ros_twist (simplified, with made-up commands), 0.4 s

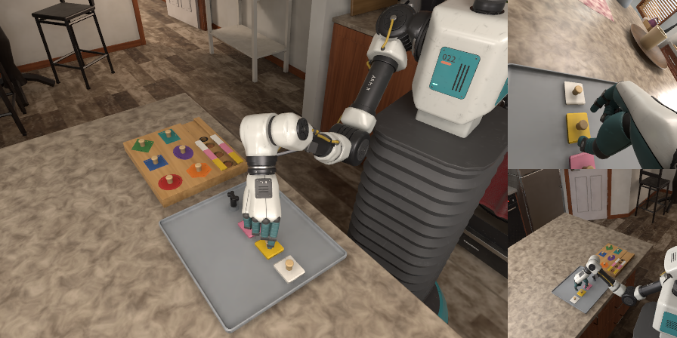R 583 -109 54, 0 0 -100, 69 73 0, 28, tips 15 17 124, 15 77 125, 7 44 74, -10 40 66, -21 39 59. Base. Camera 961 236 662, -53 -55 -64, -71 70 -1

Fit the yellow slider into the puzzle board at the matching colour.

twist: {linear: {x: 0.003, y: 0.001, z: -0.037}, angular: {x: 0.00, y: 0.00, z: 0.00}}
gripper: {position: 0.020}
thumb: {thumb_x: 0.000, thumb_y: 0.014, thumb_z: 0.000}
index: {index_x: 0.000, index_y: -0.015, index_z: 0.000}
middle: {middle_x: 0.000, middle_y: 0.000, middle_z: 0.000}
ring: {ring_x: 0.000, ring_y: 0.000, ring_z: 0.000}
little: {little_x: 0.000, little_y: 0.000, little_z: 0.000}
cmd_vel: {linear: {x: 0.000, y: 0.000}, angular: {z: 0.000}}
